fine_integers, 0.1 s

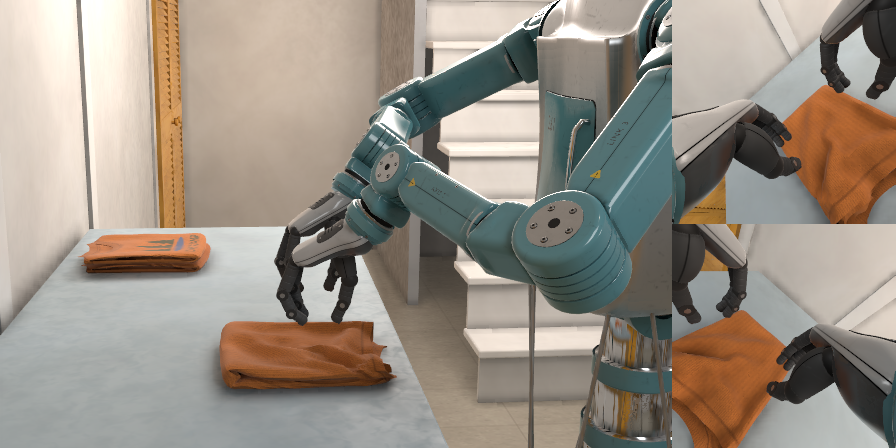R 469 -81 881, 2 14 -99, 99 14 3, 30, tips 15 24 124, 21 69 125, 4 70 126. L 468 57 881, 1 -14 -99, -99 14 -3, 30, tips 15 -25 125, 21 -69 125, 4 -69 125. Base. Camera 539 1158 1247, -8 -97 -22, -100 8 1
46862,-8096,88056,-20027,-23078,-1780,3050,1468,2415,12413,2109,6942,12524,433,6989,12556,46786,5709,88063,19996,-23062,1677,2980,1487,-2457,12450,2122,-6931,12542,380,-6942,12516,0,0,0

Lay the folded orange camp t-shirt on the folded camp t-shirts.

50042,-8154,87791,-19914,-22900,-1343,3510,1470,2095,12414,2108,7256,12523,433,7239,12556,49841,5659,87722,19904,-22909,1380,3422,1488,-2147,12450,2122,-7240,12542,380,-7255,12516,10,-1,0
